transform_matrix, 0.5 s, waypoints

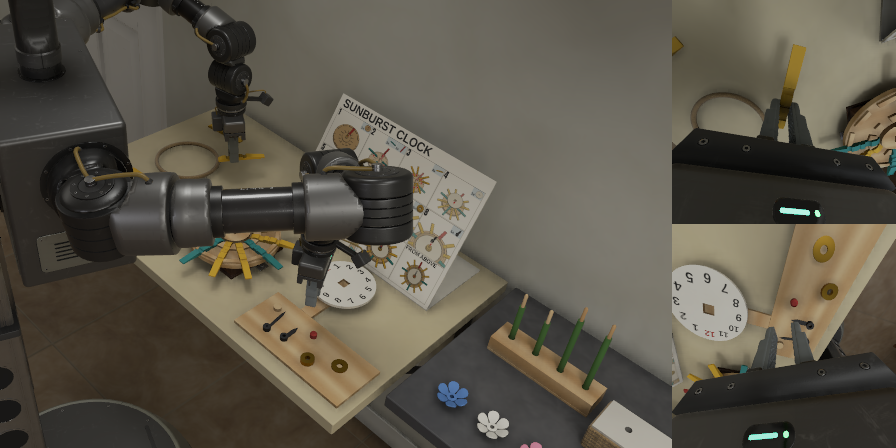R 451 -200 97, 0 0 -100, -64 -77 0, 21. L 482 308 78, 4 -3 -100, -23 -97 2, 13. Base. Camera -76 -1122 1138, 40 66 -63, 89 -44 10
right matrix: 0.771 -0.637 -0.004 0.451 -0.637 -0.771 -0.002 -0.200 -0.002 0.004 -1.000 0.097; gripper: 0.021
left matrix: 0.971 -0.233 0.044 0.482 -0.232 -0.972 -0.034 0.308 0.051 0.022 -0.998 0.078; gripper: 0.013
base: 0.000 0.000 0.000

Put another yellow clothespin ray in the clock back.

right matrix: 0.771 -0.637 -0.004 0.451 -0.637 -0.771 -0.001 -0.199 -0.002 0.003 -1.000 0.097
left matrix: 0.802 0.592 0.080 0.454 0.597 -0.799 -0.073 0.176 0.020 0.106 -0.994 0.076; gripper: 0.007
